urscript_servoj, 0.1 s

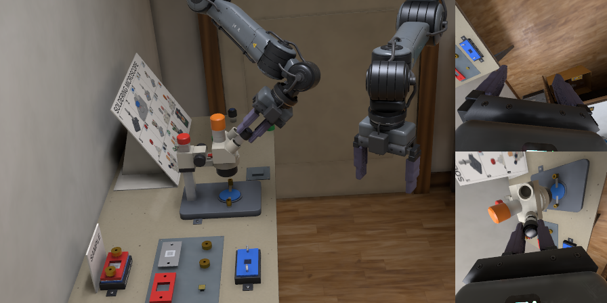R joints 25 12 -88 81 -18 -106 63, 331 -89 232, 40 -60 -69, -39 57 -72, 28. L joints 10 3 12 88 9 -98 -21, 479 360 314, 0 0 -100, 0 100 0, 94. Torso joints 747. Base. Camera 1498 827 1027, -66 -56 -49, -60 79 -10
servoj([0.4442, 0.2140, -1.5276, 1.4126, -0.3139, -1.8476, 1.1060]) # right
rq_move(178) # right
servoj([0.1741, 0.0598, 0.2033, 1.5304, 0.1588, -1.7146, -0.3678]) # left
rq_move(0) # left
set_torso([0.747])
set_base([0.000, 0.000, 0.0000])

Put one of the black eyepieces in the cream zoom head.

servoj([0.4481, 0.2173, -1.5310, 1.4016, -0.3134, -1.8324, 1.1077]) # right
rq_move(255) # right
set_base([0.000, 0.000, 0.0006])
